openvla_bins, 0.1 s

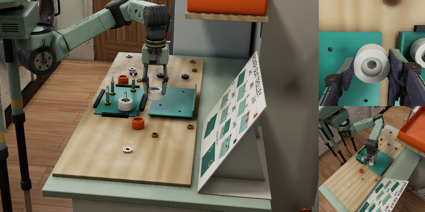R -14 -60 1767, -1 91 42, -99 -6 9, 45. Base. Camera 796, 2 -91 -42

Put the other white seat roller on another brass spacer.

120 117 142 128 128 128 76 128 128 128
